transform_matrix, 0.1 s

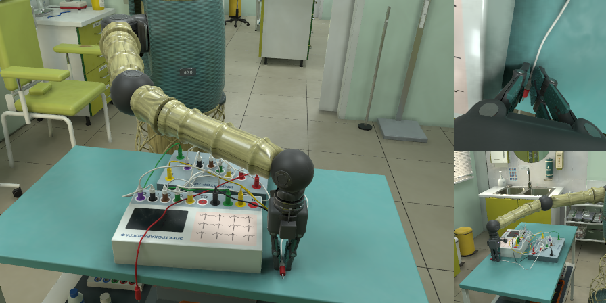R 974 81 18, 0 0 -100, 33 94 0, 12. Camera 1601 -224 664, -85 23 -48, 25 97 2
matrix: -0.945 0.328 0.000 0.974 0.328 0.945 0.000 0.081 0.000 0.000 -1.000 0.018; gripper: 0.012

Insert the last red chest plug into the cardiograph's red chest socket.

matrix: -0.945 0.327 0.000 0.974 0.327 0.945 -0.001 0.082 0.000 -0.001 -1.000 0.020; gripper: 0.000
